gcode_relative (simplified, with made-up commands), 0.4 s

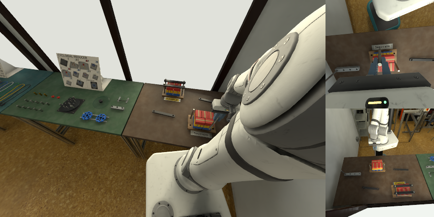R 279 -171 253, 0 -1 -100, 27 96 -1, 11. Base. Camera -2 144 741, 61 -5 -79, -9 -100 0

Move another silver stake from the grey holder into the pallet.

G91 G1 X49.0 Y74.8 Z-50.1 A0.0 B0.0 C0.0 S6.9
